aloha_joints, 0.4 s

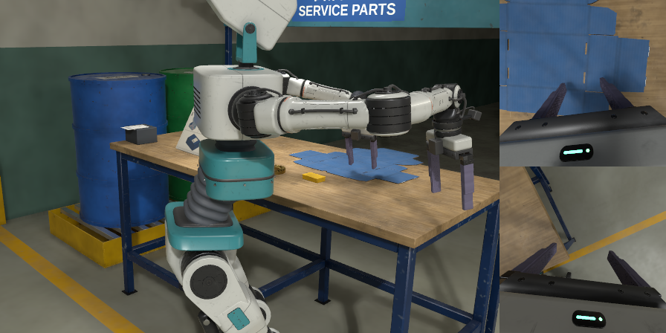R joints 99 49 -96 90 89 -83 41, 551 -284 132, 17 0 -98, 0 -100 0, 128. L joints 90 46 -102 74 77 -73 73, 609 377 43, 23 19 -95, 65 -76 0, 85. Torso joints 323. Base. Camera -214 -1389 542, 20 94 -26, 98 -21 1
[1.579, 0.797, -1.773, 1.293, 1.339, -1.280, 1.271, 0.66, 1.735, 0.859, -1.683, 1.572, 1.562, -1.452, 0.713, 1.00, 0.323, 0.000, 0.000, 0.000]

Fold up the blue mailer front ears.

[1.559, 0.822, -1.743, 1.149, 1.369, -1.339, 1.364, 0.74, 1.735, 0.859, -1.683, 1.572, 1.561, -1.452, 0.713, 1.00, 0.323, 0.000, 0.000, 0.000]
